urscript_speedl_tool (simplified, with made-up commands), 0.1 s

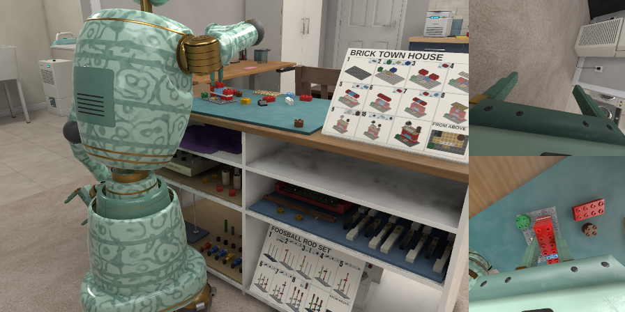R -83 280 1668, 1 100 1, 78 -1 63, 30. L -695 786 1391, -77 64 -4, -62 -72 32, 110. Base. Camera 1148, 0 36 93, 100 1 0

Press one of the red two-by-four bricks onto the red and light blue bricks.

right: speedl(in_tool([-0.017, 0.010, 0.005, 0.00, 0.00, 0.00]), a=5)
right: rq_move(254)
left: speedl(in_tool([0.000, 0.000, 0.000, 0.00, 0.00, 0.00]), a=5)
left: rq_move(0)
set_base([0.000, 0.000, 0.00])
